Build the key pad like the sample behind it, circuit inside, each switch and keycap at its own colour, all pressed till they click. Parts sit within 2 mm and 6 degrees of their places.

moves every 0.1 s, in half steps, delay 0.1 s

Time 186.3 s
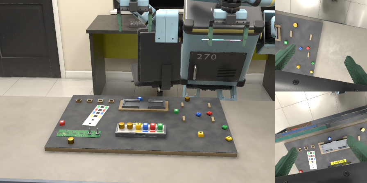C526 R497595584500600500599500488110e470557654 L582599549500600500599500487110e656563560

hold
B500499500
B501496500
B503491501
B504486502
B505482502
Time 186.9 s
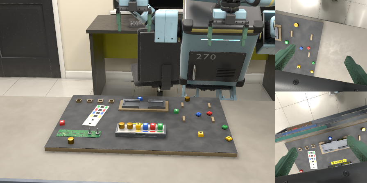C526 R495595583500600500599500488110e468557653 L581599549499600500599501488110e654563560

B506479502
B507475502
B508472503
B509470503
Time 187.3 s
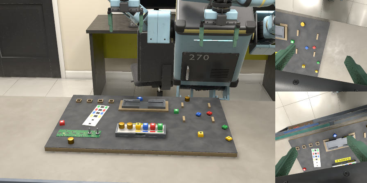C526 R486595581500600500599500489110e459557651 L572599547500600500599500488110e646563559

B510467503
B510465503
B511464504
B511463504
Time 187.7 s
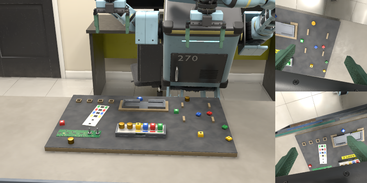C526 R472595577500600500599500490110e444557647 L558599544500600500599500489110e632563557

B511463504
B510463504
B510464503
B510465503
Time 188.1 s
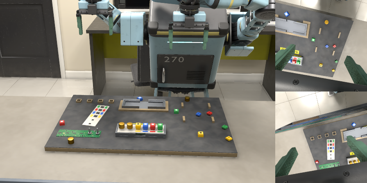C526 R456595573500600500600500491110e427557643 L543599541500600500600500490110e616563555

B510467503
B509469503
B508472503
B507475503
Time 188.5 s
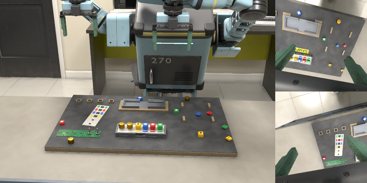C526 R441595569500600500600500492110e412557638 L528599538500600500600500491110e602563552

B507478502
B506482502
B504486501
B502491501
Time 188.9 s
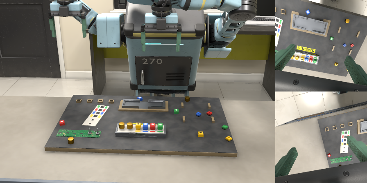C526 R432595566500600500600500493110e402557635 L519599536500600500600500492110e592563551

B501495501
hold
hold
hold
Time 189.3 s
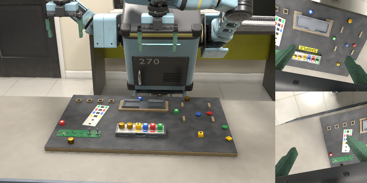C526 R429595566500600500600500493110e399557635 L517599535500600500600500492110e590563550

hold
hold
hold
R497500500498502499500
R490500500498506496500
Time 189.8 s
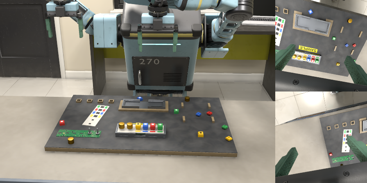C526 R429595566500600500600500493110e399557635 L517599535500600500600500492110e590563550

R483500499497512495500
R477502497496518492500
R470502496496522489500
R463504496496526489500
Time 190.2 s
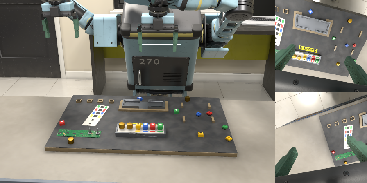C526 R425595565505600497598494482110e397560636 L517599535500600500600500492110e590563550

R458508495496530486500
R454512494497534482500
R449518493496536479500
R448524492497538478500
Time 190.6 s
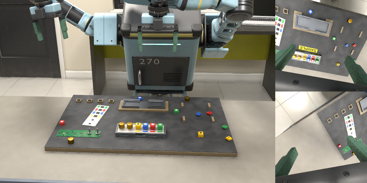C526 R416597564516598492590482460110e392568639 L517599535500600500600500492110e590563550

R447532489501542476500
R450540486503542474500e473566499
R454546481505542471500e472574490
R459554475510542472500e475574483
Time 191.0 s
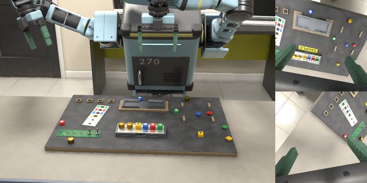C526 R405605561532594485568466434110e386581641 L517599535500600500600500492110e590563550

R466560468512540472500e478574473
R478566460516538470500e481576462
R489570453520534472500e485572452
R500572446524532476500e492568443
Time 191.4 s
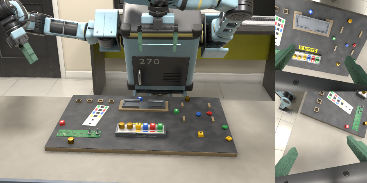C526 R398618553548586483536463414110e381598635 L517599535500600500600500492110e590563550

R513568439527530478500e495564432
R524568435531528481500e503556426
R536562429530524485500e508540422
R547556428532522492500e514528414
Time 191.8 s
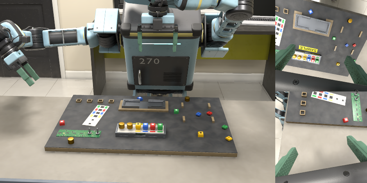C526 R402633540558581489511479403110e380612620 L517598535500600500600500492110e590562550

R554546428532520498500e521522409
R557540428532518502500e527512412
R559534429532518508500e533500411
R559524432530518514500e537486412
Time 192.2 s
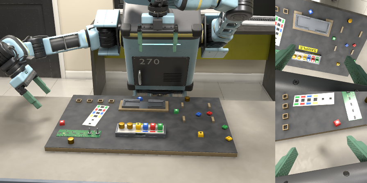C526 R414644524558581501496504400110e385617600 L517599535500600500600500492110e590563550

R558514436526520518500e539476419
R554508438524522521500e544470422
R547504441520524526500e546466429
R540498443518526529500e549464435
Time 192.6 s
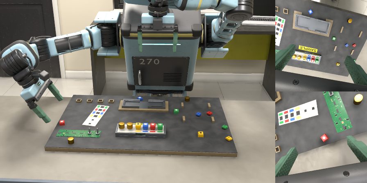C526 R426647510547588510478522405110e394613582 L517599535500600500600500492110e590563550

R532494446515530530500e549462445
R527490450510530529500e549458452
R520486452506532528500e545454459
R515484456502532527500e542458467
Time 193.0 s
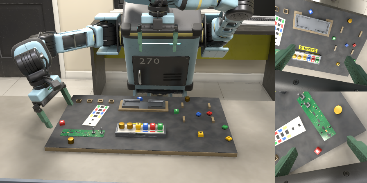C526 R433645498529595511453524415110e405604569 L517599535500600500600500492110e590562550

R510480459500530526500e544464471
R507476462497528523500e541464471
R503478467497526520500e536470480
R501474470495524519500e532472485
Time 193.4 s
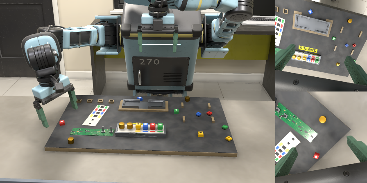C526 R435640489512599506431513429110e415596562 L517599535500600500600500492110e590563550

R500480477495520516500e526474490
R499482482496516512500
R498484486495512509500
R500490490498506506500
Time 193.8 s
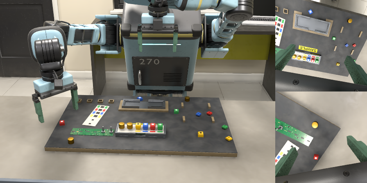C526 R435636484502600502420502440110e421590559 L517599535500600500600500492110e590563550

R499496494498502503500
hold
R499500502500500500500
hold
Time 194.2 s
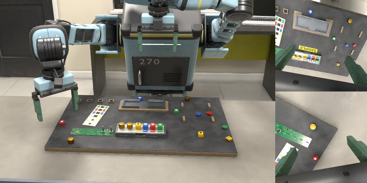C526 R435635483500600500419500441110e422589559 L517599535500600500600500492110e590563550

hold
R504500501500512500460 L509510505500506500460
R509500505500526500460 L520522513500514500460
R518502509500544500460 L538546523500526500460
R524506511500562500460 L554570532500538500460
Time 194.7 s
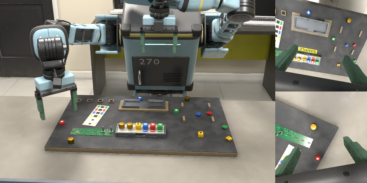C526 R435635484500600500414500449089e422589559 L519601537500600500599500487093e593564550

R527510514500574500473 L564588538500544500460e575546486
R529514515500580500500e491490508 L567596541500546500466e577550490
R529514515500582500500 L567602541500546500500e573556492
R530514516500580500500 L567604541501546498500e571560495
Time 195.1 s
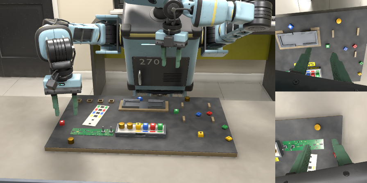C526 R441637487500600500400500500047e420588560 L532619544500600499590500457036e608574547

R530518516500580500500 L564602538503544500500
R528518517500582500500 L558594536502540501500
R529518515500582500500 L543574526500530500500
R530518516500582500500 L526550518501518498500
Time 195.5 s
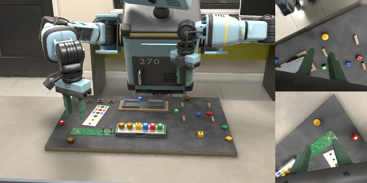C526 R448641490500600500418500558047e418587562 L546642552499600499571500430030e623588546

R529520515500580500500 L511524509501508498500
R527522514500580500500 L503506502
R529524515500578500500e504492501
R527522514500570500500
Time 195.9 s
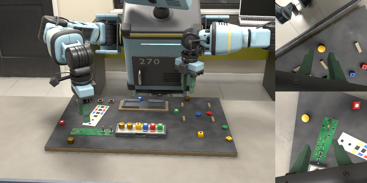C526 R454645494500600500466500594047e418586562 L549648555500600500565500424030e626592547

R520518511500552500500
R511512506500534500500
R505508504500516500500
hold
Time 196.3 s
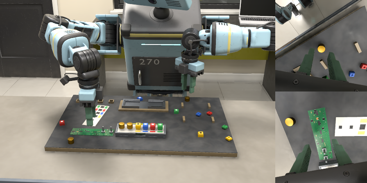C526 R459650496499600500507500600047e419585562 L549648555500600500565500424030e626592547

hold
hold
R498520499 L500518497
R497540500 L500536497498500499500e499514494
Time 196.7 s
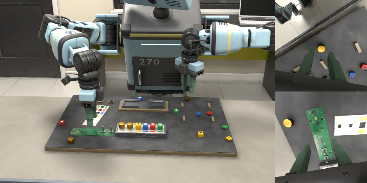C526 R459650496499600500508500600047e419585562 L549649555500600500565500424030e626592547

R499546502501500498500 L501542498e497516495
R500540500 L500536500e501514496
R500530500 L502526501
R500516500 L500516500
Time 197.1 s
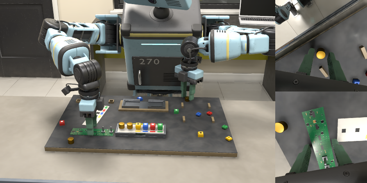C526 R459660497500600500508500600047e419589561 L549657554500600499565499424030e625596545

R500510500 L500508500
L500502500
hold
hold
R500504500500500500485 L498500499500500500480
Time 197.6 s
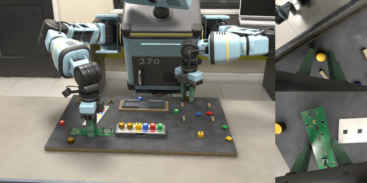C526 R459661497500600500508500600047e419590560 L549659554500600499565499424030e625597545

hold
hold
hold
R500492500
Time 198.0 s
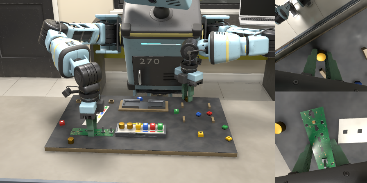C526 R459661497500600500508500600041e419590560 L549659554500600499565499424019e625597545

R500472500
R503452502500494500500
R508440509500484500500
R518450519500464500500
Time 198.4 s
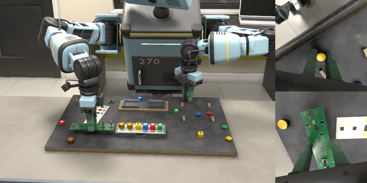C526 R459654497500600500505500600041e418588561 L549659554500600499565499424019e625597545

R529470531500440500500
R540490540500424500500
R543494542500416500500e495494506
R544496545500414500500e500492503
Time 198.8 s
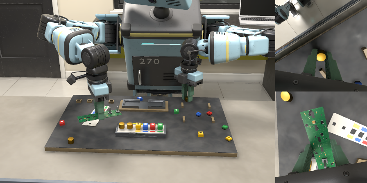C526 R466648504500600500458500591041e417585563 L549659554500600499565499424019e625597545

R544496545501414498500
R544498545501414498500
R544498545500412500500
R545498546500412500500
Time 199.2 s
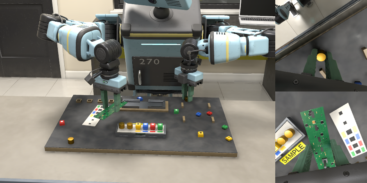C526 R476647514501600500411501546041e417584564 L549659554500600499565499424019e625597545

R545498543500412500500e507500495
R545500543500412500500e511498493
R545500543503414500500e513502490
R544502545503414500500e514506488
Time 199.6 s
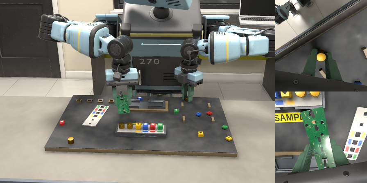C526 R486647524500600500402500480041e418585562 L549659554500600499565499424019e625597545

R544502545500412500500e517504488
R545504546500412500500e518504487
R545502546500414500500e522506485
R543504542501416498500e522508485
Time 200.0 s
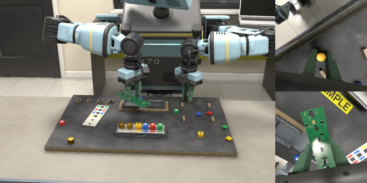C526 R495648534500600501436500424041e422586560 L549659554500600499565499424019e625597545

R540506540501420498500e525508484
R532506533500434500500
R523508523500454500500
R513506513500474500500
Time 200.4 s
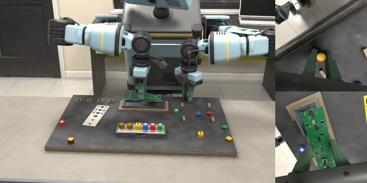C526 R503649542500600501485501401041e427587556 L549659554500600499565499424019e625597545

hold
hold
R500500500
hold
R500506500
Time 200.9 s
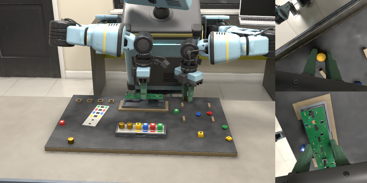C526 R504649544500600501492501400041e429588555 L549659554500600499565499424019e625597545

R500518500
R500526500
R500528500
R502524501
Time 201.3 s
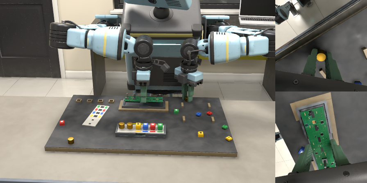C526 R504653544500600501492501400041e429590555 L549659554500600499565499424019e625597545

R500518500
R500514500
R500512500
R500510500
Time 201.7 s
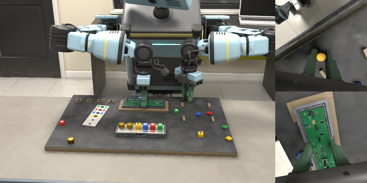C526 R504657544500600501492501400041e429592554 L549659554500600499565499424019e625597545

R500510500
R500510500
hold
hold
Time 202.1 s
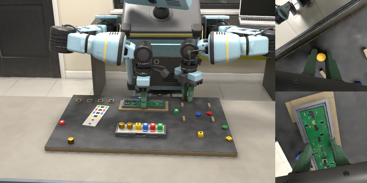C526 R504659544500600501492501400041e429593554 L549659554500600499565499424019e625597545

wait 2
R500500500
R500500500501500498510
R500500500501500498505
hold
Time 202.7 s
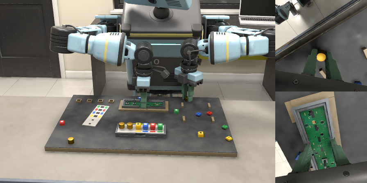C526 R504659544500600502493502400048e429593554 L549659554500600499565499424019e625597545

L501502498
R501498496
R500480497
R498460496498498499500e495472509
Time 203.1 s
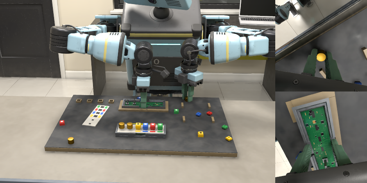C526 R504659544500600502492502400046e429593554 L549659554500600499565499424019e625597545

R488452493498488499500
R473456489500476500520
R448470482502456501500
R424484473499436502500
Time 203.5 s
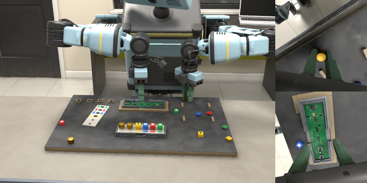C526 R500649542500600501506501400059e426589557 L549659554500600499565499424019e625597545

R412494469500424500500
R409498466500418500500
R405500465500418500500e442516544
R407502467502418501500
